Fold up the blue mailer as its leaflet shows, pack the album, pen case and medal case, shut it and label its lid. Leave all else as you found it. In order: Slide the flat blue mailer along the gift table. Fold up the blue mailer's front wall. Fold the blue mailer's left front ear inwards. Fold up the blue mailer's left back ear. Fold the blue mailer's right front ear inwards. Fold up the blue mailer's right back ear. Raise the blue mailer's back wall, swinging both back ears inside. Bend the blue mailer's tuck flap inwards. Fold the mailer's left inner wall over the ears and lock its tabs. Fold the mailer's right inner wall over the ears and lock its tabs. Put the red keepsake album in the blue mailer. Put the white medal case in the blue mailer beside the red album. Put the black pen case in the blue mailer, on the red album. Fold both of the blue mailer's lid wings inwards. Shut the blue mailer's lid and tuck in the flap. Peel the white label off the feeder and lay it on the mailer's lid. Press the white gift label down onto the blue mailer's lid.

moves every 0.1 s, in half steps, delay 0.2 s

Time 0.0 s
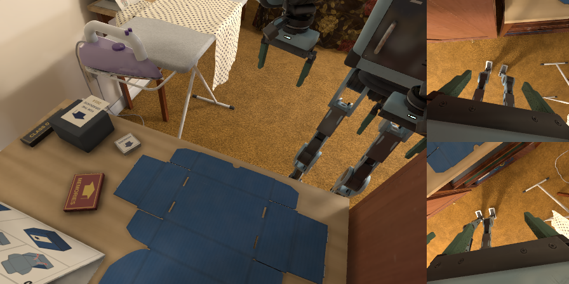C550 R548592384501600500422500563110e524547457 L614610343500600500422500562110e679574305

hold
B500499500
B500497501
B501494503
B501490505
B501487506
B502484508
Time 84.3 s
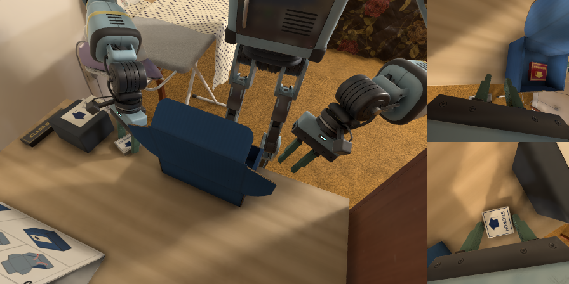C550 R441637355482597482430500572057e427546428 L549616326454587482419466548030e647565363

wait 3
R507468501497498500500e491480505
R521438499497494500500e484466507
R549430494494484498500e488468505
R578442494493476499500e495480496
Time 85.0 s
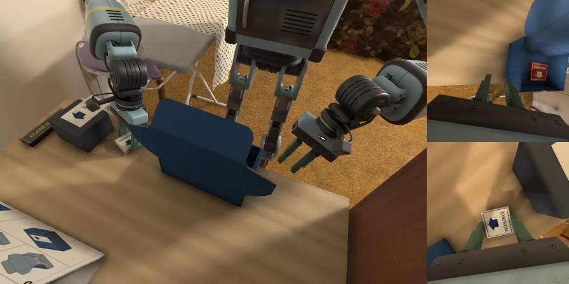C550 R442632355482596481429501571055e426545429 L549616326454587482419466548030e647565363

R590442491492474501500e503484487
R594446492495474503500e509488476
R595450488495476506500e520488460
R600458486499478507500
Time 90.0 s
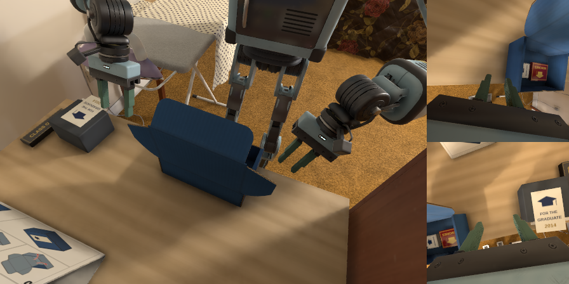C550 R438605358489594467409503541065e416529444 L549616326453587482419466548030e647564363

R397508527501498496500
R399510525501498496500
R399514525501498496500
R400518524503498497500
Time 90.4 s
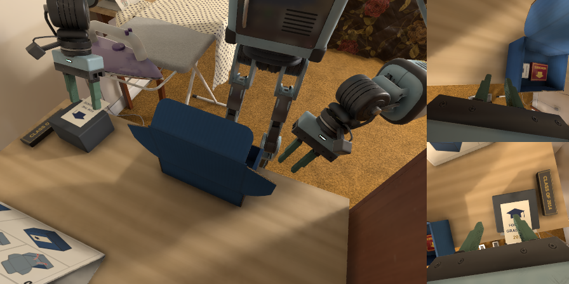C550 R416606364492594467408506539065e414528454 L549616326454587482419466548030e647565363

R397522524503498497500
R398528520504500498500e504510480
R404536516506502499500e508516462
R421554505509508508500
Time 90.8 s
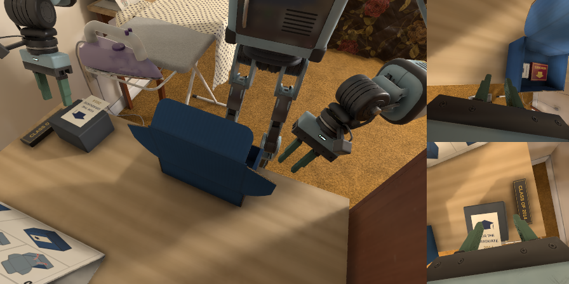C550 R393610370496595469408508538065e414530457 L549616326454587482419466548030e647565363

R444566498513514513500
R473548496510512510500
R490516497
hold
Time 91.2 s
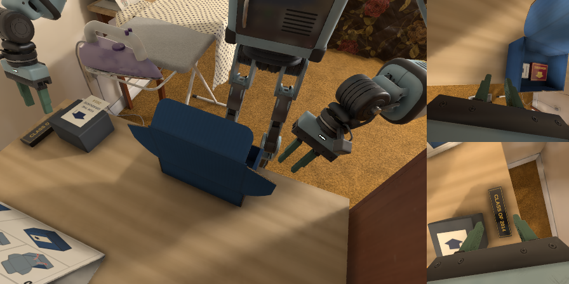C550 R377621372491597476410503544065e416535446 L549616326454587482419467548030e647565363

hold
R503534497500496500500
R504566493500494500500
R504570493
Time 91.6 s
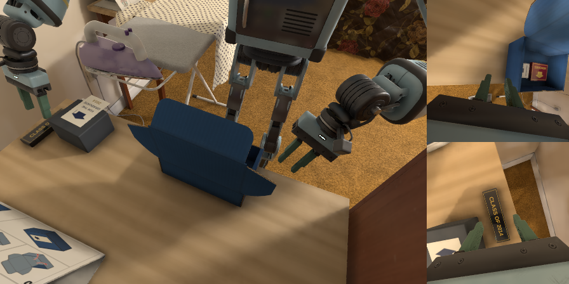C550 R375623371488597477411500546065e417537444 L549616326454587482419466548030e647565363

R501550496
R500526500
R500510503
hold
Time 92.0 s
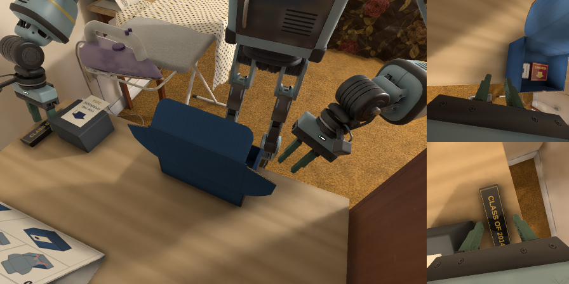C550 R376636370489597477410500543065e422545438 L549616326454587482419466548030e647565363

R500500500500500500470
hold
hold
hold
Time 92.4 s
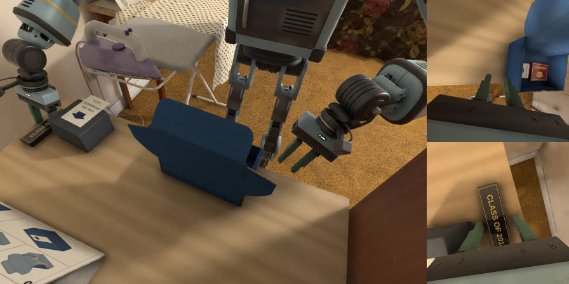C550 R376637371489597477410500543060e422546437 L549616326454587482419466548030e647565363

R500500500500500500492
hold
hold
R500500500500500500504
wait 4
R500464500500496500500
R503428500498490499500e473450532
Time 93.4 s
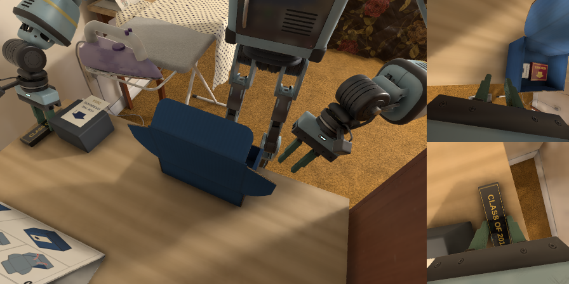C550 R376637371489597477410500543040e422546437 L549616326454587482419466548030e647565363

R516404500496476499500e468438549
R537404499496460499500e471444557
R562414497495454503500
R583428493495452509500
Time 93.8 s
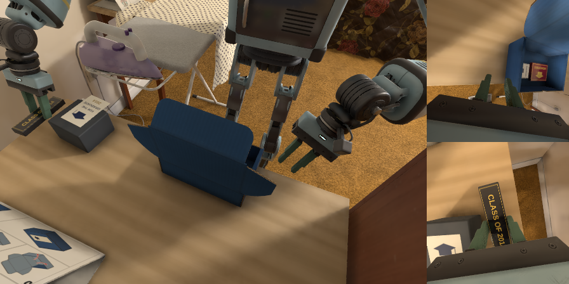C550 R378622370492596474405501532040e418537444 L549616326454587482419466548030e647564363

R597444492495454512500
R603458491495458512500
R606468491495462512500
R607474490497464513500
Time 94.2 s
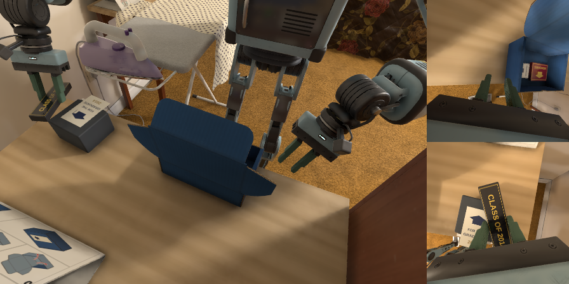C550 R396607369496595469400495498040e414529456 L549616326454587482419466548030e647565363

R610482489499466514500e499490494
R611486488500468513500e501492483
R611490488501468511500e503498471
R610492487501468511500e505502463
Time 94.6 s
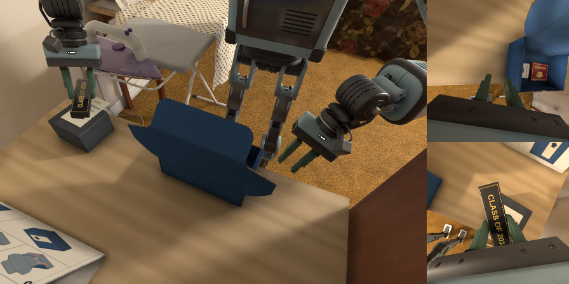C550 R420602366495594465405484472040e413527459 L549616326454587482419466548030e647565363

R611496485501470511500
R611498485502472510500
R611502485505470509500
R609504484506470508500
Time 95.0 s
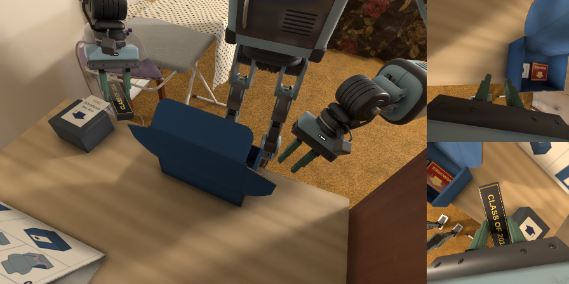C550 R444601363495594465416477451040e414527451 L549616326454587482419466548030e647565363

R610504479506472505500e531504419
R610508479507472504500e537504414
R607508477509472502500e543506413
R608514475511472499500e550512414
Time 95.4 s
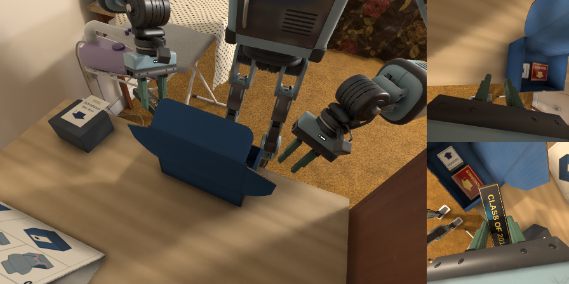C550 R468601359498595468430476433040e419529435 L549616326454587482419467548030e647565363

R606514468511472493500e555512421 L500498500
R603518466513472487500
R601524459518470478500
R592522454519470471500
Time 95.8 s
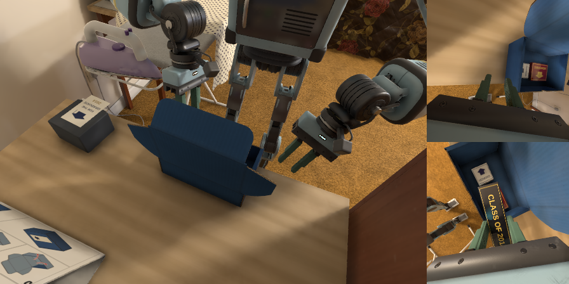C550 R491605353506597477445484418040e429531417 L549616326454587482419466548030e647564363

R557514469512480479500
hold
hold
hold
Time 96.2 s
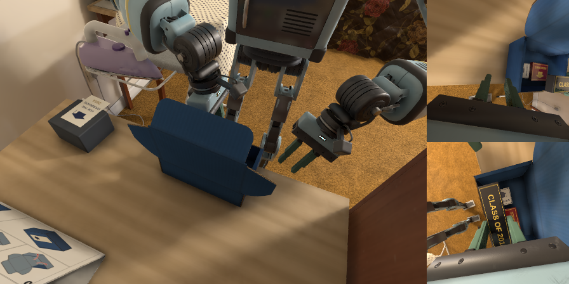C550 R507609346524597490459500409040e441537406 L549616326454587482419466548030e647565363

R500500500
hold
R496518489497504500500
R488550467492508504500
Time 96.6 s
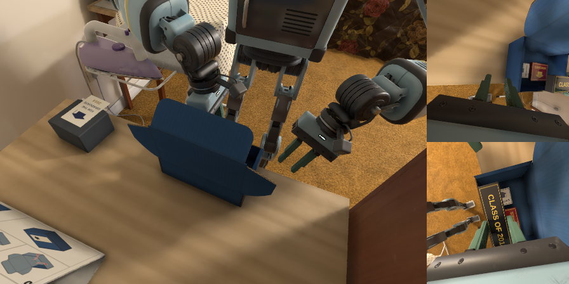C550 R506608346524597489459500409040e441537406 L549616326454587482419466548030e647565363

R489580463491506505500
R495594478e528542492
R499586494
R500562500
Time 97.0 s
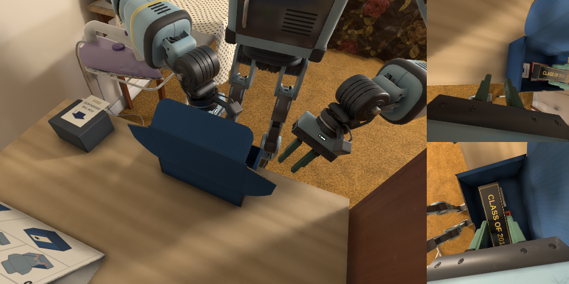C550 R505621340521596484455495411040e444542405 L549616326454587482419466548030e647565363

R500536500500502500510
hold
hold
hold
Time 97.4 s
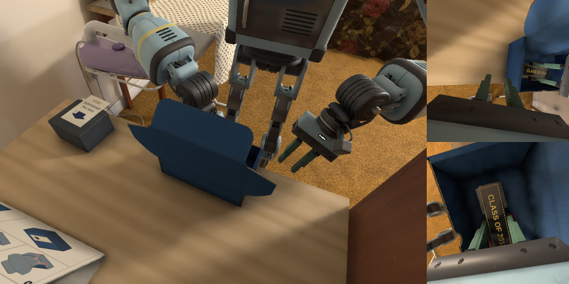C550 R505632340521596484455495411046e448549404 L549616327454587482419466548030e647565363

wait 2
R500462500 L502504510476498507506
R499422502 L503504521453496516500
R494410513494500501500 L501500530445496520500
R487422531492502501500e451454525 L500496528446496518500e527566587
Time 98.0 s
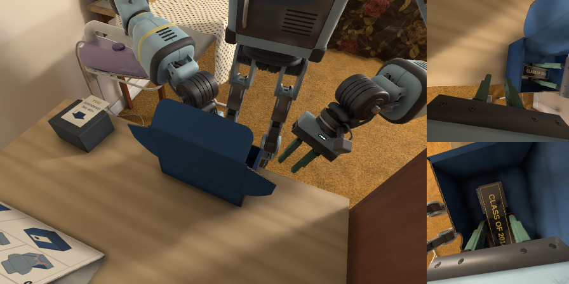C550 R505630340521597484455495411050e447548404 L549616327452585476419468549033e649566364

R476428542487504500500e443456538 L495490525445494514500e511586610
R463430548484504500500 L495484522440492510500e494592627
R452432543487502500500 L493472521436492502500e476586633
R439428530494498498500 L490462518435490493500e461570616
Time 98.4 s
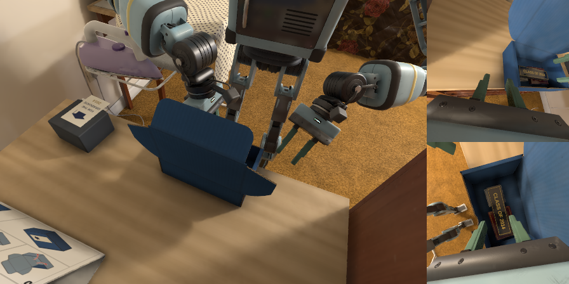C550 R502612345520595477453489412050e437538409 L550616333445562445421480557036e655579382

R430428510500494497487 L484444510440488482500
R425434493504492495500 L475426502449488468500
R423444478509490495500 L469412490462490458500
R421446466512490495500 L465406479479494449500
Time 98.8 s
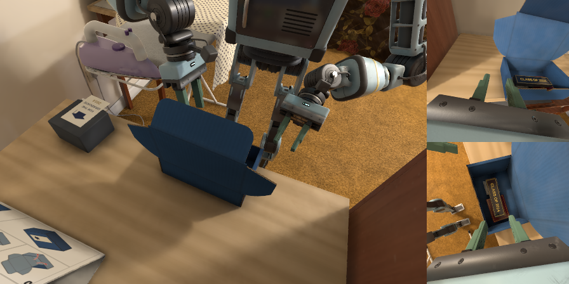C550 R489596352521594472454484413040e425529422 L548608337451534420417510555036e648593404

R422452456515490494500 L464408471496498445500
R421460451515490494500 L464416465512504445500e398476400
R424476448511494493500 L466426459522512445500
R424498448506504492500 L470432455530518447500
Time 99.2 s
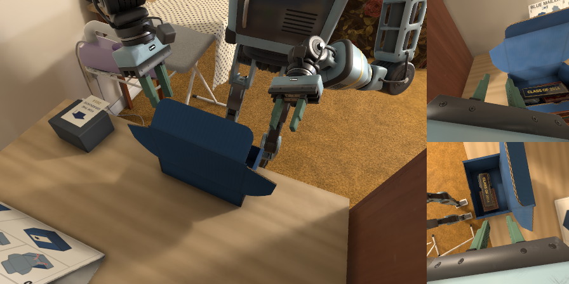C550 R472585345527595481460493409037e424524425 L541588333467534412425547547036e631595394

R441514459502508494500 L474446453538522451500
R470510480 L477458452541528456500
R492502494499502502500 L481472451541534463500
L487486453543538470500
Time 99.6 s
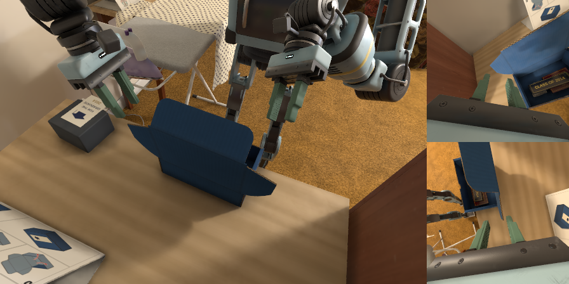C550 R457583335532594487459501409037e427525419 L534574324475563426453559566036e610584372

L490496453543540476500
L493508452542544483500
L495520452542548490500
L500532453539548496500
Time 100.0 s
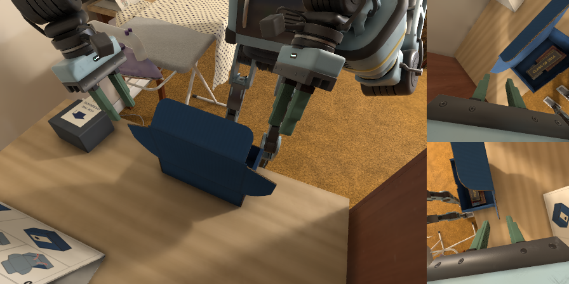C550 R456584334531594486459500409037e428525418 L530570314477587457487541590036e600569359

L504538457536546501500
L506540461530542504500
L505540465526538506500
L505530475519528505500
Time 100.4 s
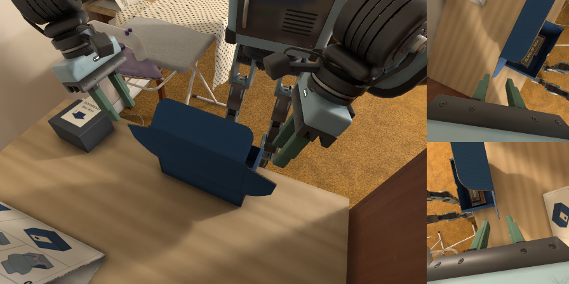C550 R456584334531594486459500409037e428525418 L530576304472596494523512597036e597557353

L505516488
hold
hold
hold
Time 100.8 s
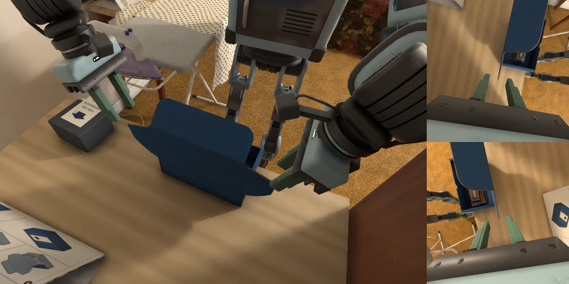C550 R456584334531594486459500409037e428525418 L530582299469594514542500591036e593549350

R509524492500498500500 L496526507501496498500
R517546486500496500500e517514480 L491548514
R519554487500496500500 L487554515500496500500
R514538493 L488538511499498502500
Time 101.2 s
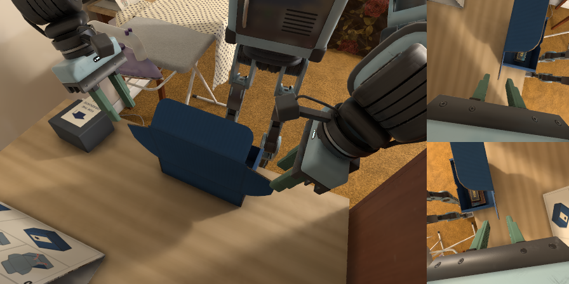C550 R457585334531594486459500409037e428526418 L530584300469594514541500591036e594550351

R509524505 L497524513
R508508512 L503508513
R506500515 L507498514
R506500515500500500464 L506500515500500500464
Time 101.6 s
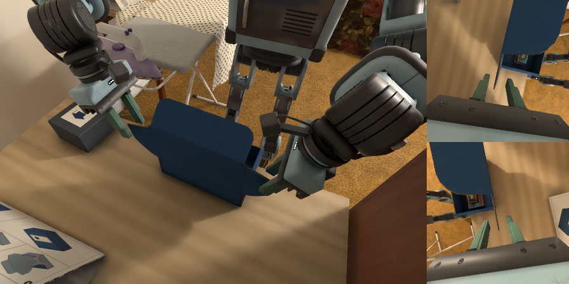C550 R460594332531594487461500408037e431529415 L528593303469594513540500592036e594556354

R504500508
L500500503
hold
R500500500
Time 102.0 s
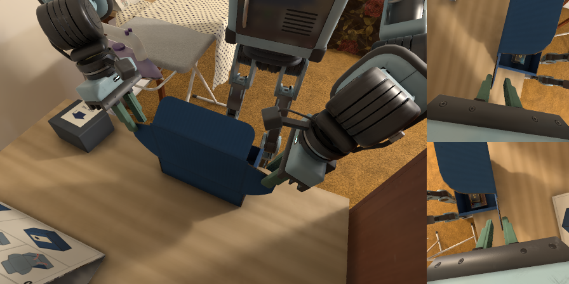C550 R461594335531594486461500408014e429529417 L529593305469594513539500592019e596559354

hold
L500500500
hold
R500500500500504500500 L500500500500496500500
R504500508500524500500 L502500510500476500500
R509500518500546500500 L505500519499454502500
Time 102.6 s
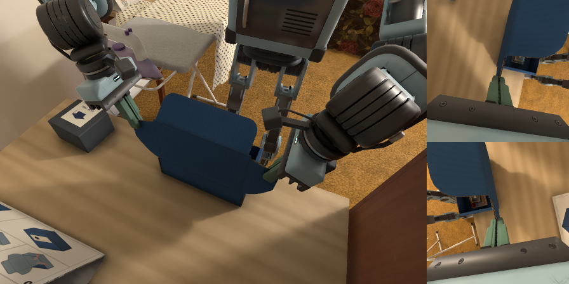C550 R461594335532594487461500408002e429529417 L529593305469594513539500592002e596559354

R513502521497558500500 L504500527497442503500
R516502521497560500500e479486529 L501500527497440503500
R518502520497560500500e485484521 L498502527497442503500
R520502517498560499500 L497502526497442503500
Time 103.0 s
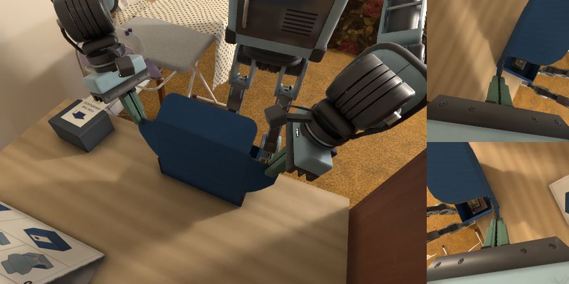C550 R463594338526594477437499422002e425529423 L531593308466594503512501599002e600567358

R521504515496560499500 L493502528496440505500
R523504513496560499500 L490502528496442505500
R524506512494560498500 L488502527495442506500
R525506510494558498500 L487504525494442508500e476534545
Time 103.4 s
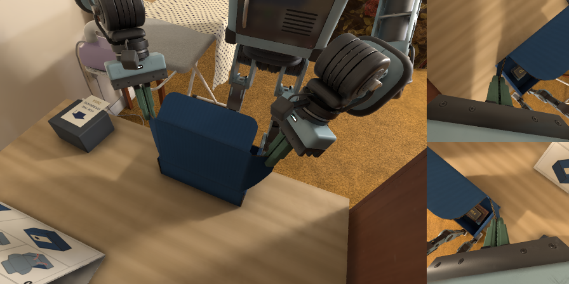C550 R467594342513593465410497457002e423526427 L530593314467593485468503595002e602577366

R526508509491560498500 L486506527495442509500
R528508507491558498500 L484504526494444511500
R527508504490558497500 L484506523493442512500
R526508503488558495500e528522463 L482504522493442512500
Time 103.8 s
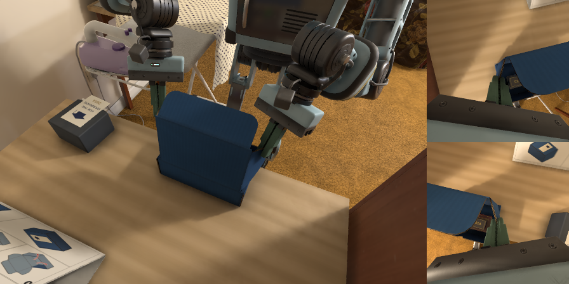C550 R472595344496590457400496500002e424529424 L528594319472591468431504572002e597584375

R526508500487558494500e532522461 L481506520493444515500
R524510502485554496500e534528465 L482508519492448516500
R520518511475534502500e521534484 L491514524480468518500
R515526523465512510500 L503522528468490517500
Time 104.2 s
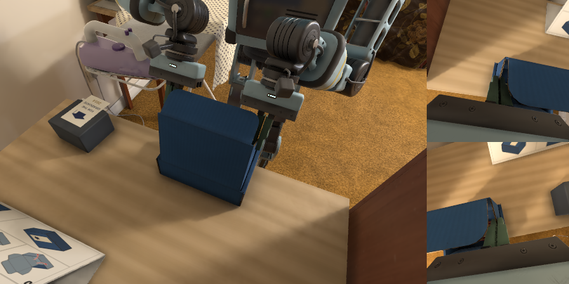C550 R478596345479586454409501542002e430534417 L525595324482587453407500536002e591588385

R513532529464502515500 L509530530463500516500
R511532527463500516500 L508530528463502516500
R509534520464500515500 L507532524463502516500
R509530518469500513500 L506530521467502515500
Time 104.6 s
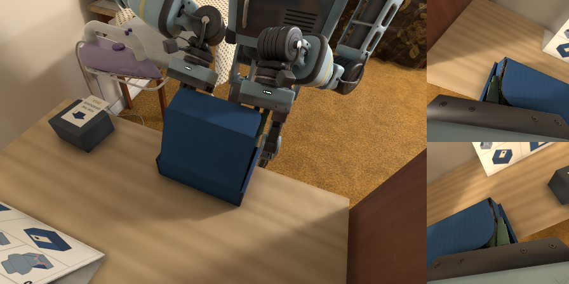C550 R481600349467572439417508555002e433542416 L526599329480572434403493522002e597596396

R507518511482500509500 L503518515482502509500
R503508505495498503500 L499508507495502503500
Re501494496
hold
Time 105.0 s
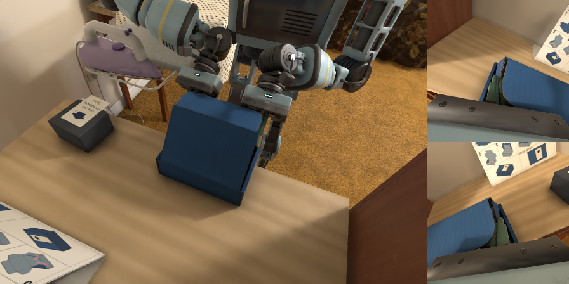C550 R483606353461554425416512553002e435552418 L527605333474553420404489524002e609600406

hold
R501500498502500501522
hold
hold
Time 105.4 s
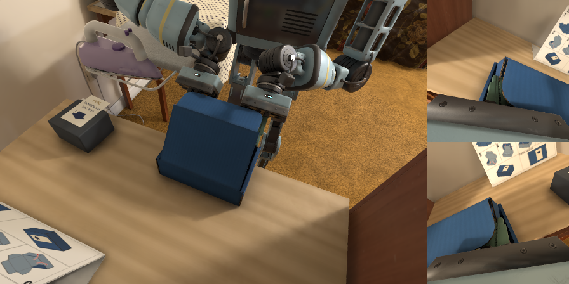C550 R483606353461553425416512552002e435551418 L527605333473553420404489524002e609600406

hold
hold
hold
R497496503
R494478526503496497500
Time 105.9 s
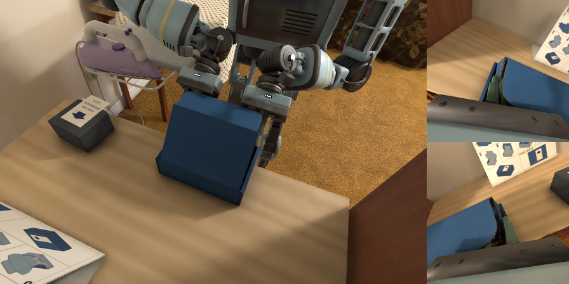C550 R483606353461553425416512553024e436551418 L527605333473553420404489525002e609600406

R485462547505494494500
R452474546510488490500e437452570
R416498529516484487500e423436600
R399510510519484480500e428430612
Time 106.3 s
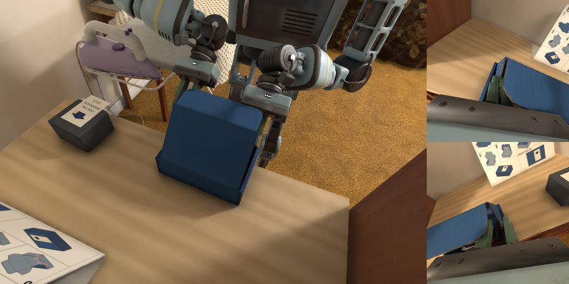C550 R481601359465557425414513550024e431548422 L527605333473553420404489525002e609600406

R404514491522484474500e447434599 L499504502496500502500
R419512459522486467500e470442558 L498518512482500506500
R441512433522488464476e491456508 L496532520467500509500e535508534
R469510418518492463500e505468465 L498536519465502510500e536506529
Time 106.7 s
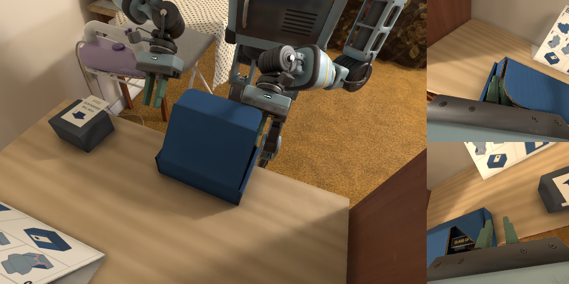C550 R460603360484571432411520542024e417534443 L527605333472551418404489525002e610600406

R494512412515494463500 L500530510472504508500
R513516418512494466500 L503524505479504506500
R521518427510494469500e529502433 L503522505481502505500
R526520434509492471500e530526445 L503520505483502504520
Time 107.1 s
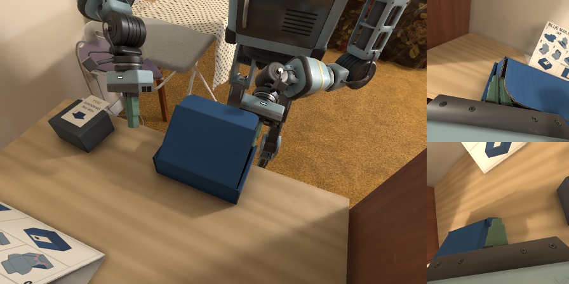C550 R455606342508580441417538540000e418527438 L527612336469528409405489529002e616602412

R532526439510490469500e531552453
R539534447508486468500e537576461 L500500500504502498500
R541536453507482469500e546584463 L498488496511500496500
R540538468506478471500e552582465 L500486497508500496500
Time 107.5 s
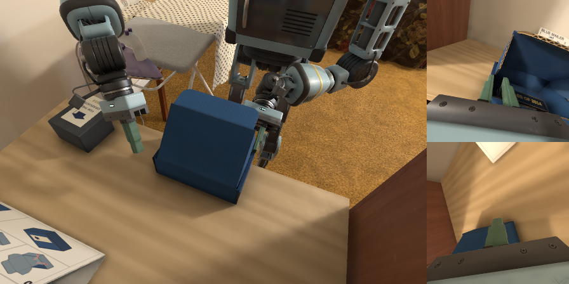C550 R460611328529580448425553539000e424532425 L527615337467519408406490531022e618602413

R539550488509474474500e558576465
R534550497508472475500e564564460
R528538500505476478500e561544460 L506490515506502502500
R514522501502488488500 L520474545517506504500
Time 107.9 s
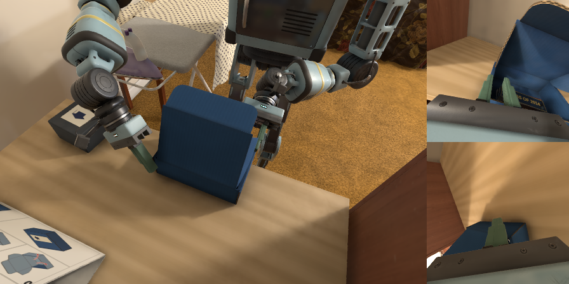C550 R469621322554574459432566531000e435549417 L527613337468524409405490531022e618602413

L531466559530512511500
L537474549537520525500
L536476529542524534500
L534470515545524537500e591472456
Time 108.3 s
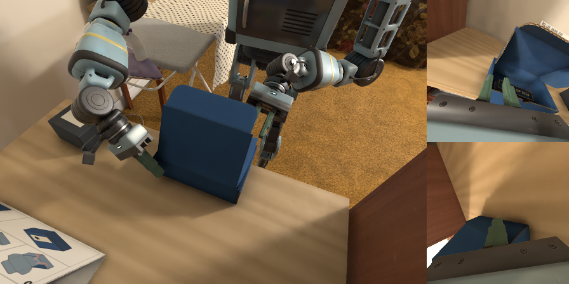C550 R472625323562570465435571526000e443555412 L532608346460536416409479535022e624602416

L530458504549520535500
L525448495553516530500
L516438484556512526540
L506430474560508518540
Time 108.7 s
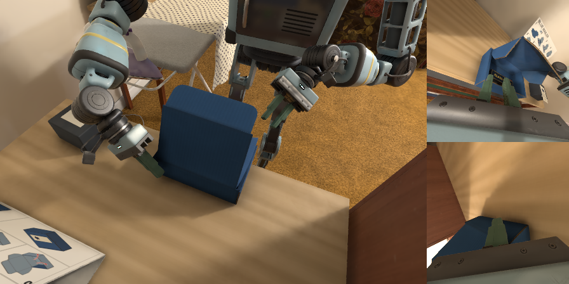C550 R471625323562570465435571527000e443555412 L539601348437547438425444535022e642596409

L494428466561500511540
L480428465563494505540e441472399
L465436466562490500500e417472403
L456442466561484496500
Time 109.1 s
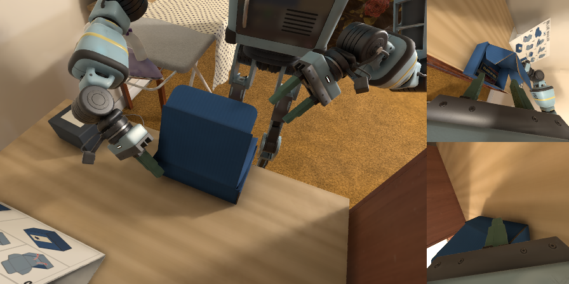C550 R471625323562570465435571527000e443555412 L539585343429559463434425507063e644589390

L446454474557480490500
L438464478557478485500
L433474484554476482500
L428484490552472481500
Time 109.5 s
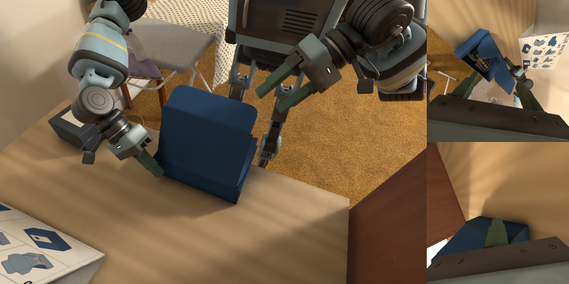C550 R471625323562570465435571527000e443555412 L529574336434574485433434466082e623582371

L424494497552470478500e399444469
L419500501550468477500e410436470
L418506502546466476500e409438485
L417516507544466474500e405444502
